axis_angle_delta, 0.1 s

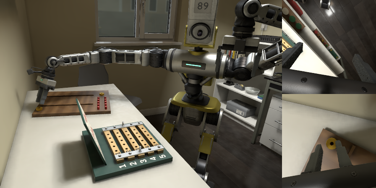R 482 -672 71, 41 -9 -91, -23 -97 -1, 29. L 317 192 321, 0 0 -100, 0 100 0, 110. Base. Camera 1116 202 486, -84 -41 -35, -45 89 4

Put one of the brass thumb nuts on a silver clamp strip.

right position: 0.2 -0.4 0.0; rotation: -0.81 -0.43 -0.40 0.4
left position: 0.0 0.0 0.0
base: 0.0 0.0 0.0
